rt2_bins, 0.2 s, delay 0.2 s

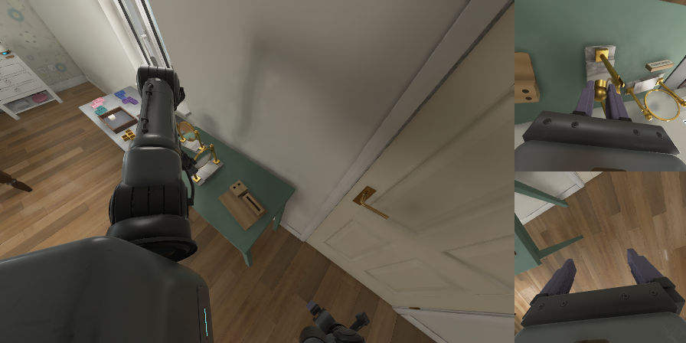R 371 -50 202, 7 17 -98, 38 -91 -13, 94. L -10 727 183, 5 41 -91, -48 81 33, 24. Base. Head 74 54. Camera 180 70 961, 16 57 -81, 96 -27 0

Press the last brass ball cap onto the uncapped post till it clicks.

0 128 128 128 128 128 128 0 122 143 128 116 104 158 254 128 128 128 128 128
